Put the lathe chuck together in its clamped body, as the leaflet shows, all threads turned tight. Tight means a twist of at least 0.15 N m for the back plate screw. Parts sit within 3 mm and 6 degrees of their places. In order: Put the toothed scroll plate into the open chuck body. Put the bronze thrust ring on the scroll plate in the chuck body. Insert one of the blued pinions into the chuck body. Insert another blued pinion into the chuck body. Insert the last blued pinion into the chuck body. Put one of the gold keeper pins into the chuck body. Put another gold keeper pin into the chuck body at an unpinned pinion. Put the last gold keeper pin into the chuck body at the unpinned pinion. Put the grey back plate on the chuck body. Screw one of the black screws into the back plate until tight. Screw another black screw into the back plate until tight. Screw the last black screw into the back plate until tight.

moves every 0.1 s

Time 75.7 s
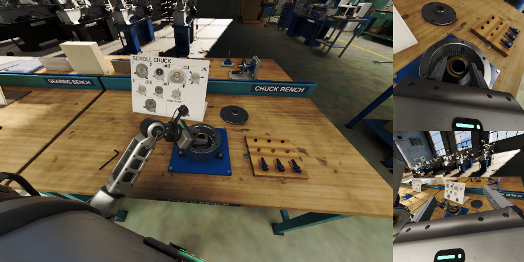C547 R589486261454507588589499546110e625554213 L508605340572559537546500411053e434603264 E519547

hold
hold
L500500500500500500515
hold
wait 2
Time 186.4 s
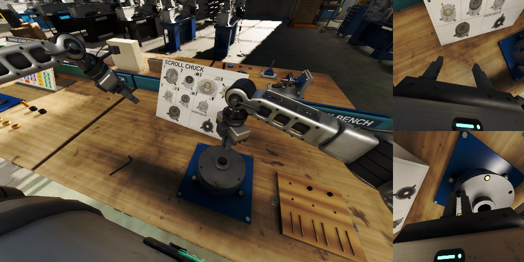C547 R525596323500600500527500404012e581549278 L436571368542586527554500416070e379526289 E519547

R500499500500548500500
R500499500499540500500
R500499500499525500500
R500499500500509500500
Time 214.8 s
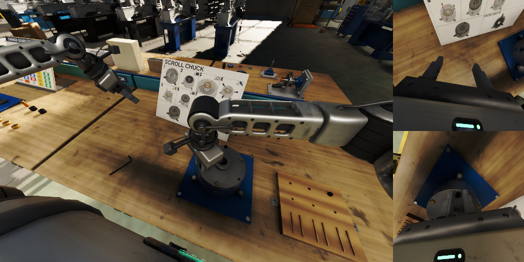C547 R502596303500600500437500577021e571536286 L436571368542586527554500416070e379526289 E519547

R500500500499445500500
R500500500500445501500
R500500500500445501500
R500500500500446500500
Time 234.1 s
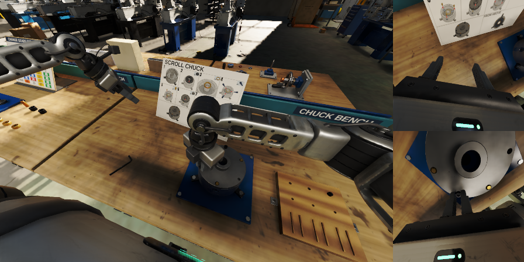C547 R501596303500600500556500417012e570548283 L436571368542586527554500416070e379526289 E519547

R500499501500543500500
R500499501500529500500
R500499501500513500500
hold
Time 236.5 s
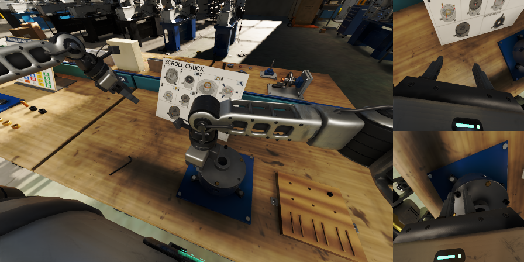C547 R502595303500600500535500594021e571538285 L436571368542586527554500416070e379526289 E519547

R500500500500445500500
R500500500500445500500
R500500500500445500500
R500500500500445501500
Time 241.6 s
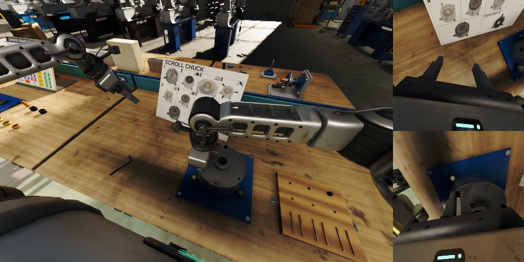C547 R502596304500600500534500594011e572539285 L436571368542586528554500416070e379526290 E519547

hold
R499509501500501500500
R499509501500503500500
R499509501500505500500
R500509501500506500500
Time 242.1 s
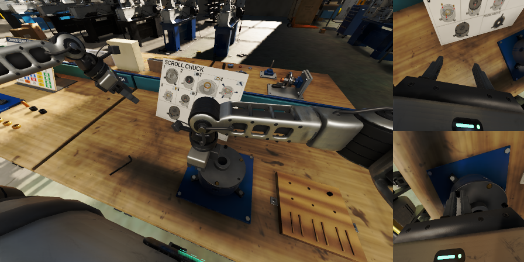C547 R502596304500600500538500593011e571539285 L436571368542586528554500416070e379526290 E519547

R500509501500507500500
R500509501500508500500
R500509501500507500500
R499509501500505500500
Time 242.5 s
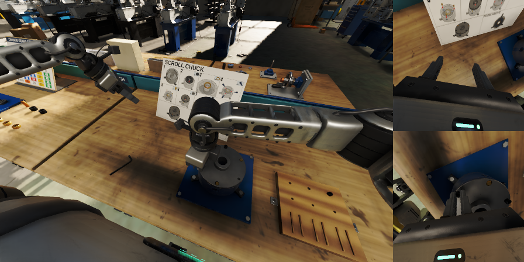C547 R502596303500600500547500588011e572540285 L436571368542586528554500416070e379526290 E519547

R500509501500504500500
R500509501499504500500
R500509501499503500500
R500509501500503500500
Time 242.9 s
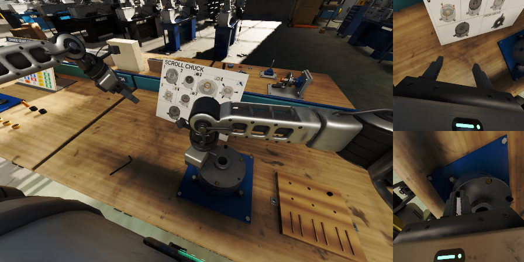C547 R502596303500600500552500586011e572540285 L436571368542586528554500416070e379526290 E519547

R500509501500505500500
R500509501500508500500
R500509501500507500500
R500509501500505500500
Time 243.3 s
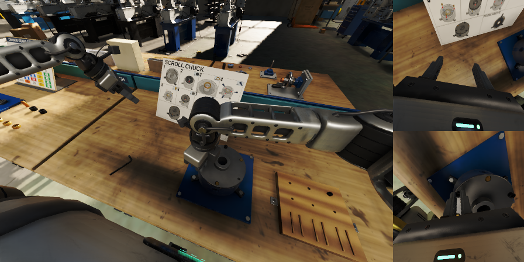C547 R502596303500600500559500581011e572540285 L436571368542586528554500416070e379526290 E519547

R500508501500504500500
R500508501500503500500
R500508501500503500500
R500509501500503500500
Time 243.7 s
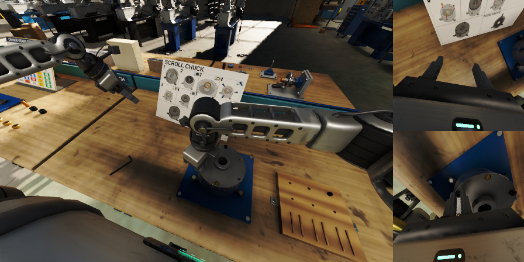C547 R502596303500600500563500578011e572540285 L436571368542586527554500416070e379526289 E519547

R500509501500505500500
R500509501500508500500
R500509502499509500500
R500509502499510499500
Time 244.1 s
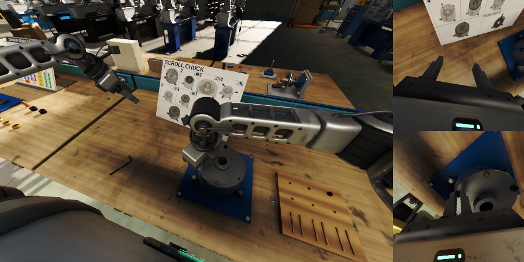C547 R502596303500600500570500571011e572541285 L436571368542586528554500416070e379526290 E519547

R500509502500510499500
R500509502500510500500
R500509502500510500500
R500509502500510500500
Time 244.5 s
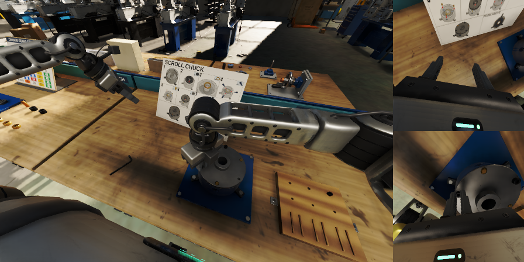C547 R502596303500600500579500561011e571541285 L436571368542586528554500416070e379526290 E519547

R500509502500508500500
R500509501500506500500
R500501501500499500500
hold
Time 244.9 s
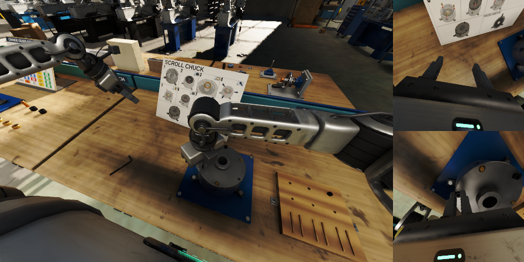C547 R502596303500600500583500556011e571541285 L436571368542586527554500416070e379526289 E519547

hold
hold
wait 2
R500504501
R500506501
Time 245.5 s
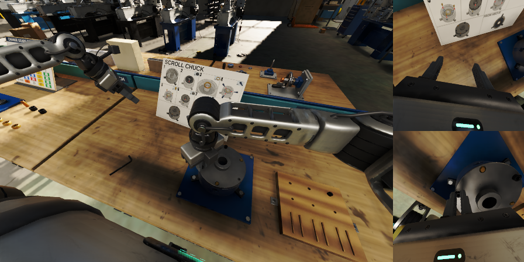C547 R502596303500600500582500557011e571541285 L436571368542586527554500416070e379526289 E519547

R500507501
R500508501
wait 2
R500508501500501500500
R500508501500503500500
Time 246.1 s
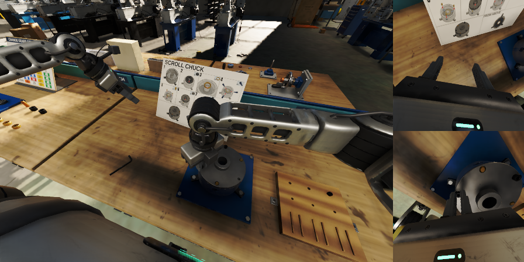C547 R502596303500600500582500557011e571541285 L436571368542586527554500416070e379526289 E519547

R500508501500505500500
R500508501499507500500
R500508501499507500500
R500509501500505500500
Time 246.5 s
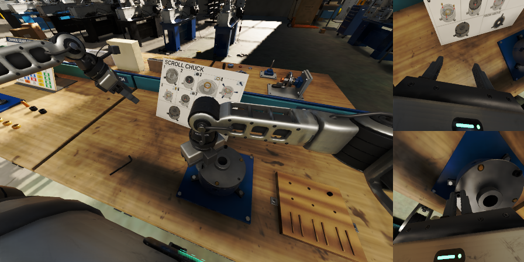C547 R502596303500600500587500550011e571542285 L436571368542586527554500416070e379526289 E519547

R500509501500504500500
R500508501500503500500
R500509501500503500500
R500509501500504500500
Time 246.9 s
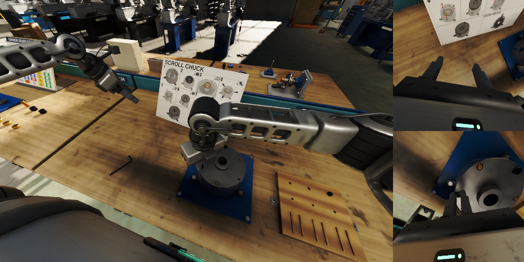C547 R501596304500600500588500547011e571542285 L436571368542586528554500416070e379526289 E519547

R500509501500505500500
R500509500499507500500
R500509500499508500500
R500509500500509500500
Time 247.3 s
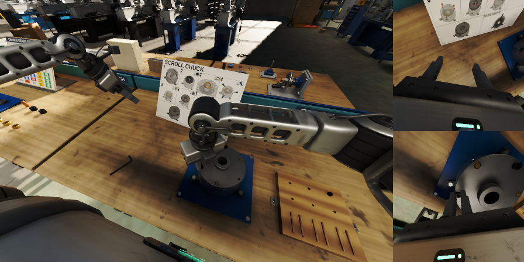C547 R501596304500600500592500538012e571542285 L436571368542586527554500416070e379526289 E519547

R501509500500508500500
R501509500499505500500
R501509500499504499500
R501509500499504499500
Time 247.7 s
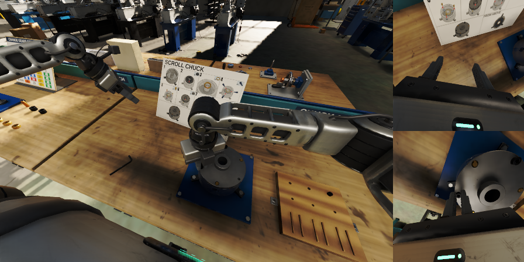C547 R501596304500600500595500532012e571543285 L436571368542586527554500416070e379526289 E519547

R501508500500503500500
R501509500500503500500
R501509500499505500500
R501509500499507499500
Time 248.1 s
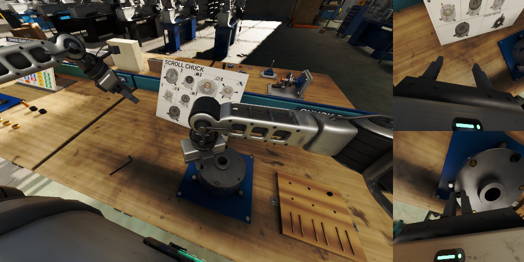C547 R501596304499600500596501527012e571543285 L436571368542586527554500416070e379526289 E519547

R501509500500508499500
R501509499500508500500
R501509499499509500500
R501509499499509499500
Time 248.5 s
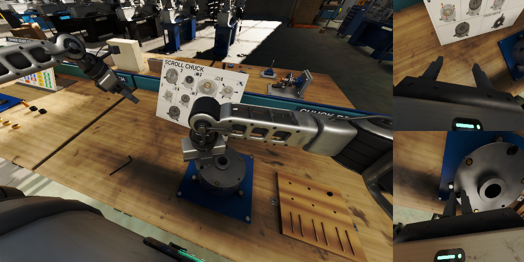C547 R501596304500600500599500515012e571543284 L436571368542586527554500416070e379526289 E519547

R501510499499507499500
hold
hold
R500509499499503500500
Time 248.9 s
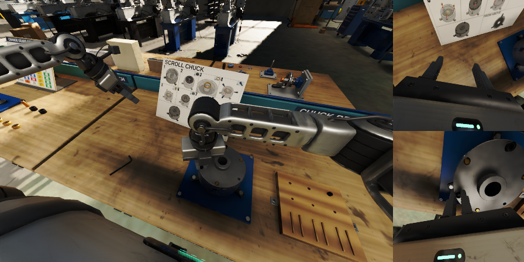C547 R501596304500600500599500510012e571543285 L436571368542586527554500416070e379526289 E519547

R501509499499513500500
R501509499499525500500
R500510499499536499500
R500510499499544499500
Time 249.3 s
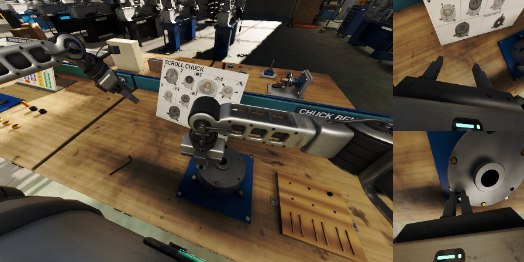C547 R502596304500600500595500469011e571545284 L436571368542586527554500416070e379526289 E519547

R500510499499546500500
R500510499499546500500
R500510499499545500500
R499510499500540500500
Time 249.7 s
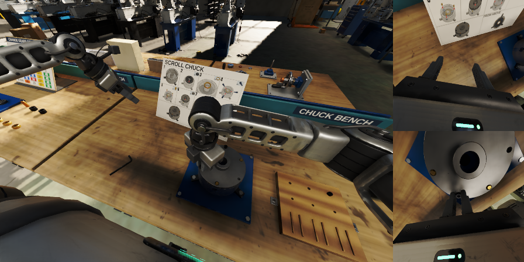C547 R502596304500600500555500417012e571548283 L436571368542586527554500416070e379526289 E519547

R499510500500531500500
R499510500499516500500
R499510500499505500500
hold
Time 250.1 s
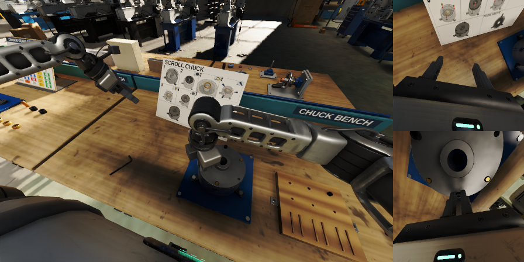C547 R502596304500600500537500407012e570550283 L436571368542586528554500416070e379526290 E519547

hold
R500500501
R499499500500500500513
R499499500500500500500
hold
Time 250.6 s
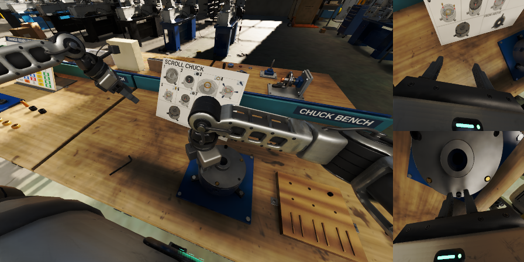C547 R502596303500600500537500407025e570549283 L436571368542586527554500416070e379525289 E519547

hold
R500498500
R501491500
R504483499500498500500
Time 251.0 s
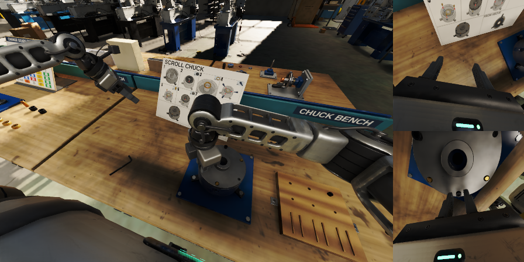C547 R502594303500600500537500407025e570549283 L436571368542586527554500416070e379526289 E519547

R514481498500490500500
R527483496500482500500e527478496
R539488495500476500500e538478490
R545494494500471500500
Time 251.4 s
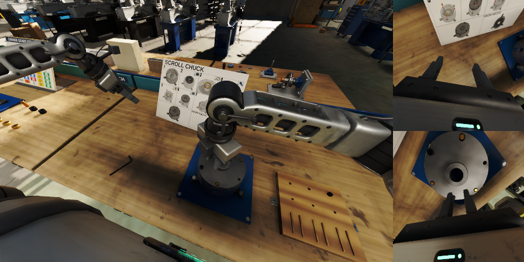C547 R513587302500600500558500419025e581541281 L436571368542586527554500416070e380526289 E519547

R547499493500469500500
R548501493500468500500
R548504493500468500500
R548505493499468500500
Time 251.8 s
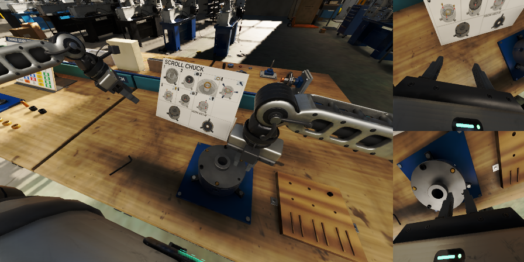C547 R534587298500600500589500455025e599539268 L436571368542586527554500416070e379526289 E519547

R548506492499468500500
R548506492500469500500
R548507493500469499500
R547508493500468499500
